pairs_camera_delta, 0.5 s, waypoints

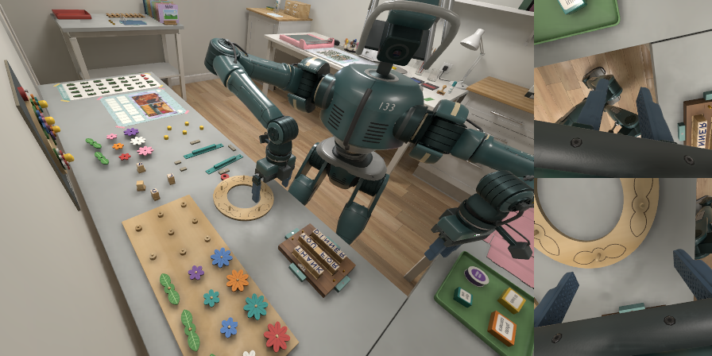R 12 37 745, -13 74 66, 76 -36 55, 110. L 411 180 588, -13 75 65, -96 8 -27, 34. Base. Camera 598, 13 -74 -66

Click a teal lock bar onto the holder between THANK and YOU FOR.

R: position x=-156 y=-84 z=+64 rotation rx=+0.7 ry=+0.2 rz=-0.1 | L: position x=+0 y=+0 z=+0 rotation rx=+0.0 ry=+0.0 rz=+0.0
